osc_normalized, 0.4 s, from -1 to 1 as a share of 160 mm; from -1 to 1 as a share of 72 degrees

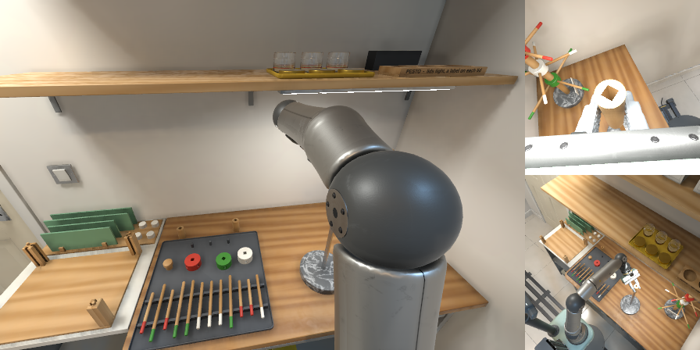R 481 -167 439, -14 -74 -66, -96 26 -9, 29. Base. Head -9 30. Camera 21 136 724, 85 -13 -51, -15 -99 0

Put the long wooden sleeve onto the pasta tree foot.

[0.044, 0.003, -0.075, -0.001, 0.064, 0.000, 0.66, 0.000, 0.000, 0.000, 0.000, 0.000]
